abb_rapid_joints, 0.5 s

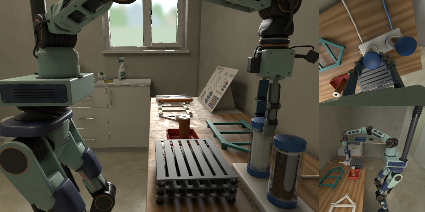R joints 48 72 62 59 -59 77 -169, 630 -243 182, -1 1 -100, -14 -99 0, 57. Torso joints 391. Base. Camera 350 -767 354, 2 97 -23, 100 -3 -1
MoveAbsJ [47.6,71.6,61.5,59.3,-58.6,77.3,-168.7], vmax, fine, tool0;
g_MoveTo 57.0;
Set_torso [391.2];
Set_base [0.0,0.0,0.0];

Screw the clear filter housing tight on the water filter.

MoveAbsJ [45.6,68.4,54.0,59.6,-51.5,73.8,-107.1], vmax, fine, tool0;
g_MoveTo 41.5;
Set_base [-0.1,0.0,0.0];
